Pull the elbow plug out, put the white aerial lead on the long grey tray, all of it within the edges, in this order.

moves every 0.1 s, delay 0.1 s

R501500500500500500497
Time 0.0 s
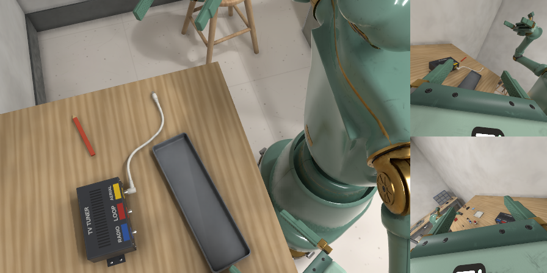C565 R487620357458507410413525543110e509670455 L523657275431510572570482569110e603710241

R500504498502499501500
R498511496505498502493 L501499499
R496519493509497503500 L501499497
R495527489512496505493 L501499495
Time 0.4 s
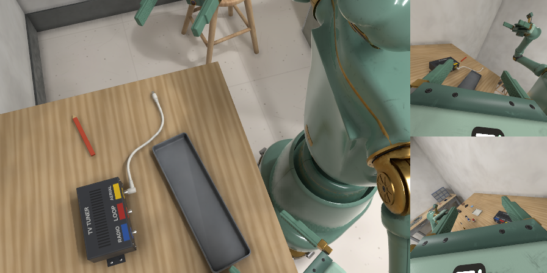C565 R486623356460511409412521542100e509670455 L523657275431510572570482569110e603710241

R494531487515495506500 L502500493
R494533487516495506493 L502500492
R493534487517495506500 L502499490
R493534488517494506493 L502499488
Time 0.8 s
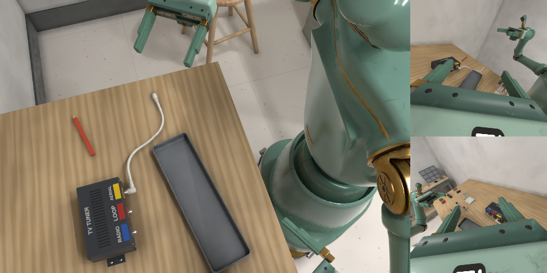C565 R483640349465531412407502537086e508668453 L524657271431510572570482569110e603709240

R493533488517494506500 L502500487
R493533488517495506493 L503500487
R493533489516495506500 L503499485
R494533489516494506493 L502499484
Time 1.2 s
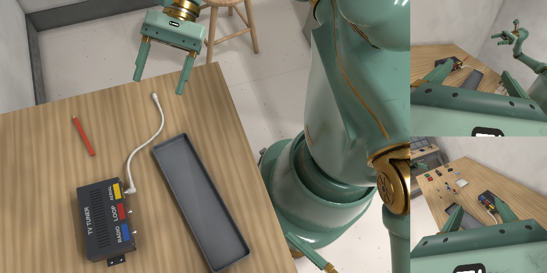C565 R480653345468548418405487529072e506665450 L525657265431510572570482569110e604709240

R493533489517494506500 L502500485
R493532489517495506493 L503500485
R493533489517495507500 L503499485
R493533489516495507492 L502499485
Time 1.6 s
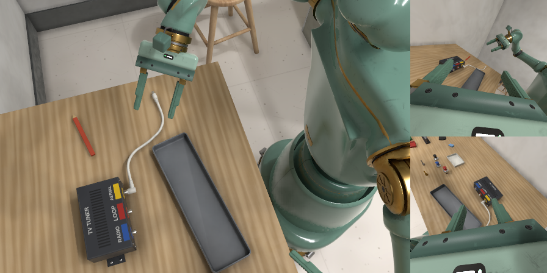C565 R476670339470567432405470513058e503661442 L526657257431510572570482569110e606706238

R492533489516495506500 L502500486
R491535489517495506492 L503499487
R490537488517495506500 L503499489
R489539487516494506493 L502499490
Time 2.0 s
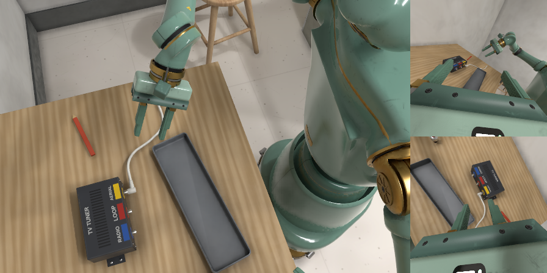C565 R472684334469578446408461498042e501658435 L527657252432510572570482569110e606705237

R487540486516495506500 L501500492
R486541486515495506497 L501500493
R489536488513496506500 L501500495
R492526492509497504500 L501499497
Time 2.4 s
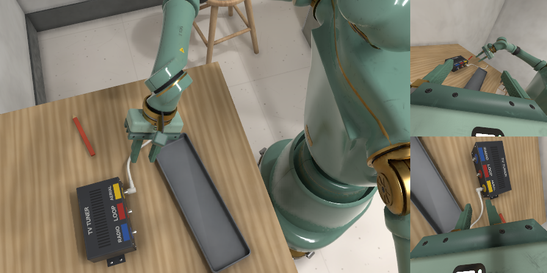C565 R465704328464587465413456479032e499658418 L527657248432510572570482569110e607703236

R495515496505498502500 L501499499
hold
hold
hold
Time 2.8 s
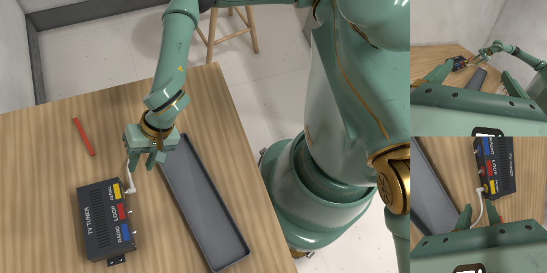C565 R464708327464588469414455475032e499659414 L527657248431510572570482569110e607703236

hold
hold
R501499500 L501499501
hold
L501499500
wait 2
R495508498500501500493
R490518495500501500486
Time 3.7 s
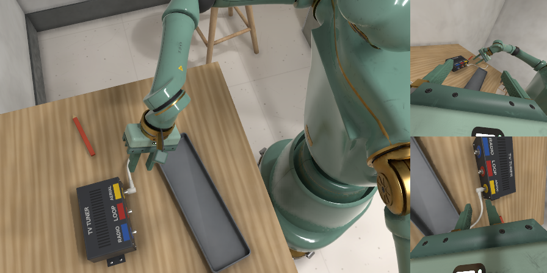C565 R464708327463588469414455475032e499660414 L528657248431510572570482569110e607703236

R488523494
R489523494
R491520494
R493516494
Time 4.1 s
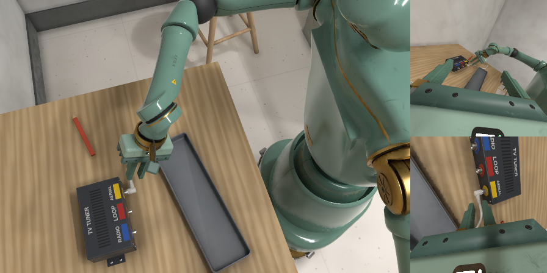C565 R458718324464588469414456476018e500666409 L527657248431510572570482569110e607703236

R494514495
R495512496
R498507498
hold
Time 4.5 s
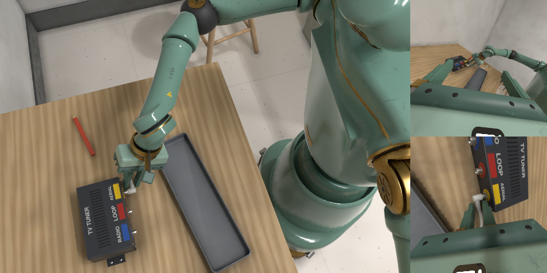C565 R456724322464588469414456476018e501669406 L527657248431510572570482569110e607703236

hold
hold
R500499500499500500482
hold
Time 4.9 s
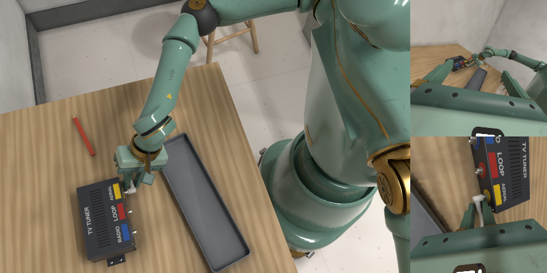C565 R456725322463588468414455476010e501669406 L528657248431510572570482569110e607703236

hold
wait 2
R503499501501501498500
R506500502501501497500
R509500503501500496500
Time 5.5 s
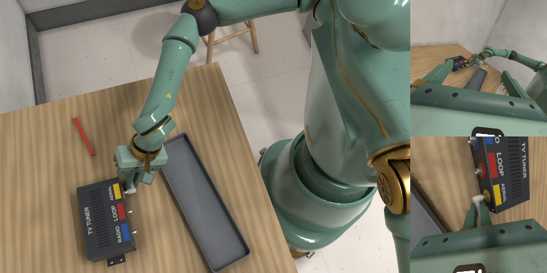C565 R456725322464588469413457477009e501669406 L527657248431510572570482569110e607703236

R512500504501499494500
R514500504502499493500
R513501504502499494500
R510500502501500495500
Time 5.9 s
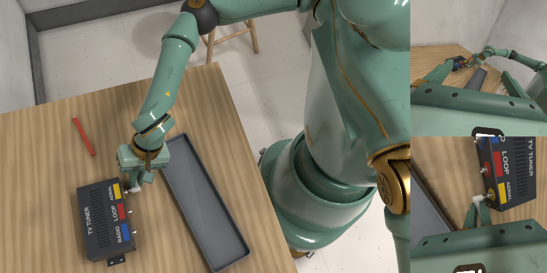C565 R459725323470591470410463476009e501669407 L528657248432510572570482569110e607703236

R509500503501500496500
hold
hold
hold
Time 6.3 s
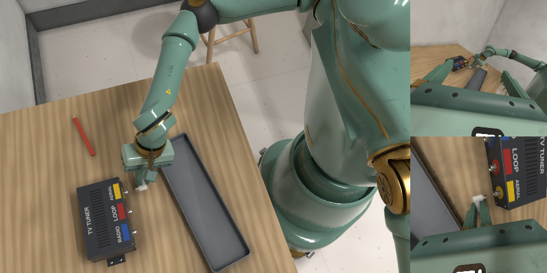C565 R463725324475593471409468475009e501668407 L528657248431510572570482569110e607703236

R502490500501499501500
R505479500502497503500
R507467500503495504500e498480500
R508458499505493505500e499473498
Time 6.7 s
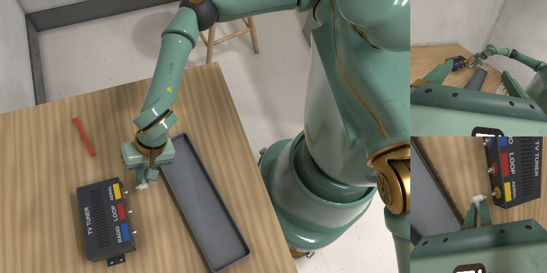C565 R464719324474592472410466472009e500663408 L527657248431510572570482569110e607703236

R511453499506491506500e501467498
R514452498506491507500
R516452498506491507500
R518454497507490507500
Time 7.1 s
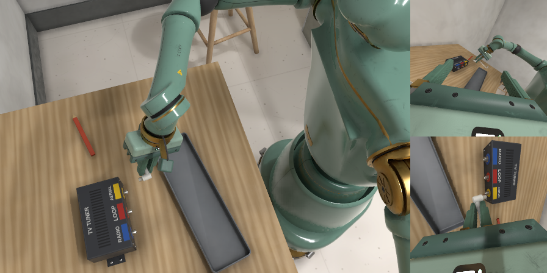C565 R468701323469592476417461459009e500651407 L527657248431510572570482569110e607703236

R522457493507489507500
R527462488506488506500
R532472480504486505500
R536483473503484504500
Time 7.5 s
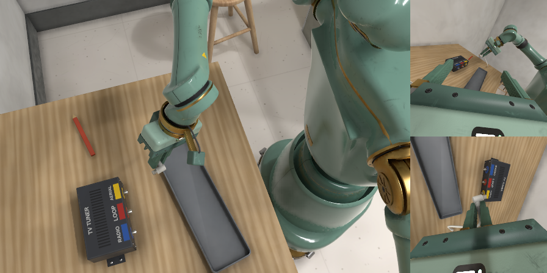C565 R479680318463590478432457440009e505634401 L528657248431510572570482569110e607703236

R538493468501484502500
R537500465500485501500
R535504467500486500500
R531505470500487499500e507509477
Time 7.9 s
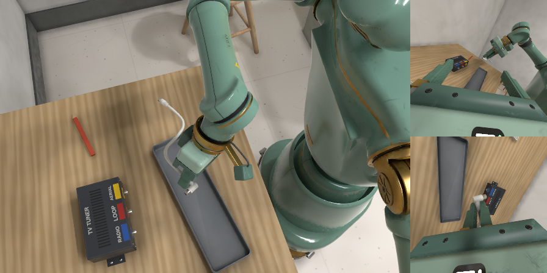C565 R494678306465590473447457427009e509633392 L528657248431510572570482569110e607703236

R523504478499490500500
R515502486499494500500
R508500493500497500500
hold
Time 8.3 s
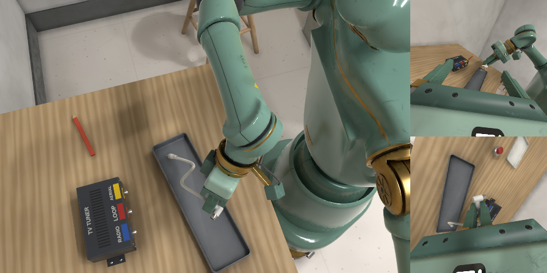C565 R504680295470590468459457420009e511635384 L527657248431510572570482569110e607703236

hold
hold
R501499501
hold
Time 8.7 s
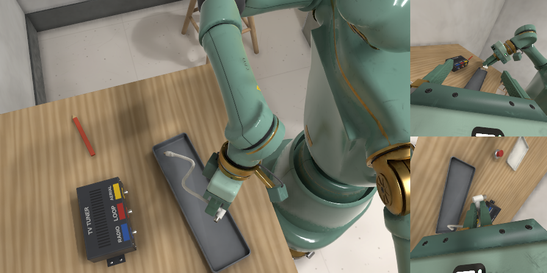C565 R505680294470590468460457419009e512635384 L527657248431510572570482569110e607703236

hold
hold
hold
hold
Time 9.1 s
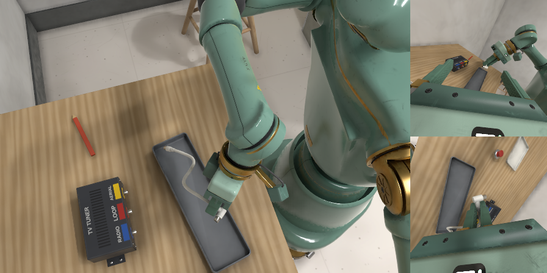C565 R505680295470590468460457419009e512635384 L528657248431510572570482569110e607703236

hold
hold
hold
hold
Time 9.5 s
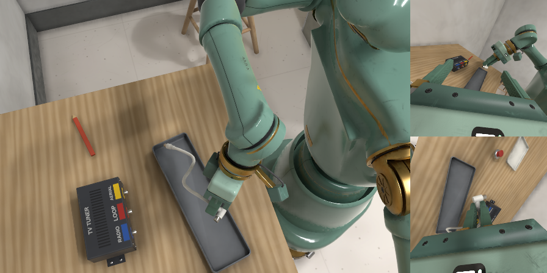C565 R505680295470590468460457419009e512635384 L528657248431510572570482569110e607703236

hold
hold
hold
hold
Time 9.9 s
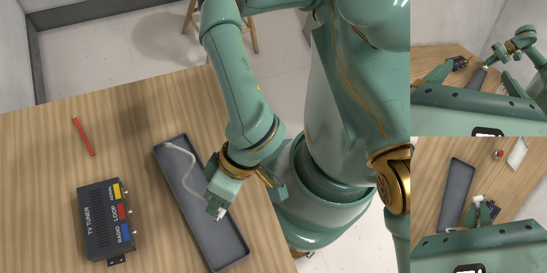C565 R505680295470590468460457419009e512635384 L528657248431510572570482569110e607703236

hold
hold
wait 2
R500509501
R500519501
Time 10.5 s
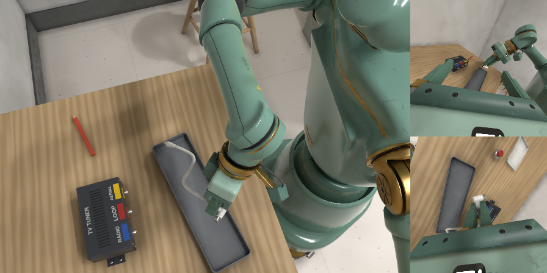C565 R505681295470590468459457419009e511636384 L528657248431510572570482569110e607703236

R501528499
R503533497499500499500
R507538492498499498500
R510541487498499497500
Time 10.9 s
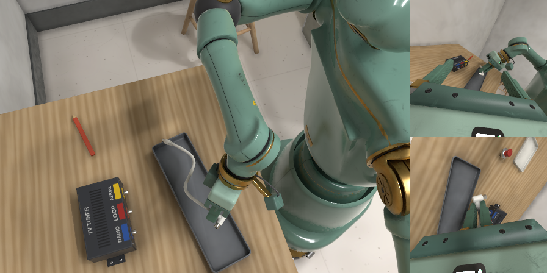C565 R506696293472590466459457419009e510645382 L528657248431510572570482569110e607703236

R511544485498500497500
R510545485497500497500e503536490
R509543488497500496500
R507539491497500496500
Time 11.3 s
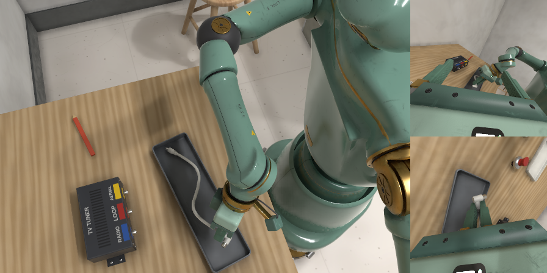C565 R510716286477590463457457421009e511659377 L528657248431510572570482569110e607703236

R504529494
R502519497498500499500
R502510500499500499500
hold
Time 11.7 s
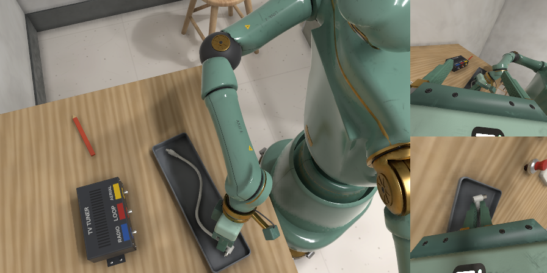C565 R511726285479590461456456422009e512666376 L528657248431510572570482569110e607703236

hold
hold
R500499500500500500510
R500499500500500500509
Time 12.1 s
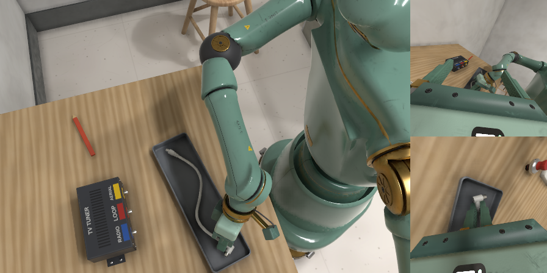C565 R511726285479590461456456422014e512666377 L528657248431510572570482569110e607703236

hold
hold
R501495502
R502488504
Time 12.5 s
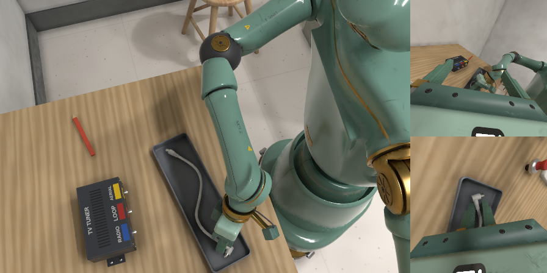C565 R511726285479590461456456422018e512666376 L528657248431510572570482569110e607703236

R504479507
R505470509
R506464509
R505459510
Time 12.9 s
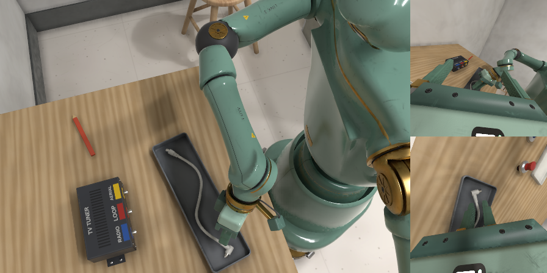C565 R513713288479590461456456422018e509658380 L528657248431510572570482569110e607703236

R505458510
R505461510e498479508
R505469508500499500540
R503479505500499500540
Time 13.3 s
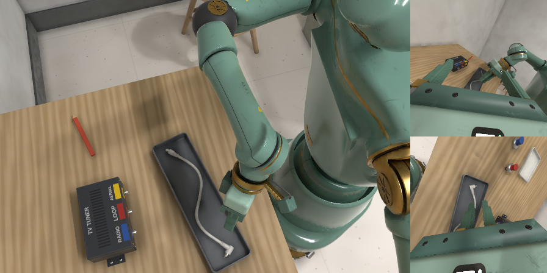C565 R516696292479590461456455422032e508648384 L528657248431510572570482569110e607703236

R501488503501500500537
R501494501
hold
hold
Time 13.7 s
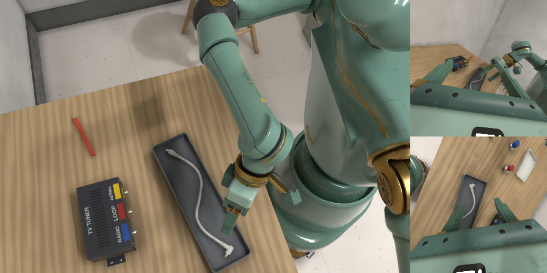C565 R516693293479590461456456421069e509646384 L528657248431510572570482569110e607703236

hold
hold
hold
hold
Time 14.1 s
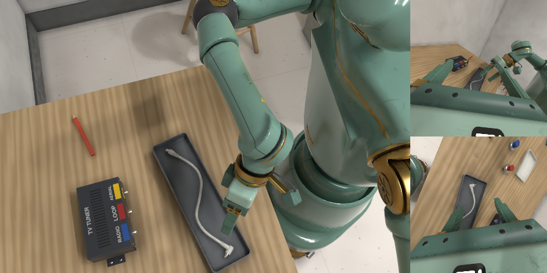C565 R516693293479590461456456421069e509646384 L528657248431510572570482569110e607703236

hold
hold
hold
hold
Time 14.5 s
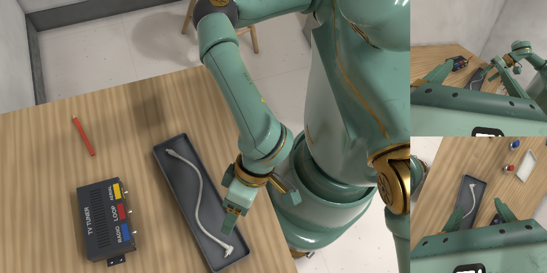C565 R516693293479590461456456421069e509646384 L528657248431510572570482569110e607703236

done
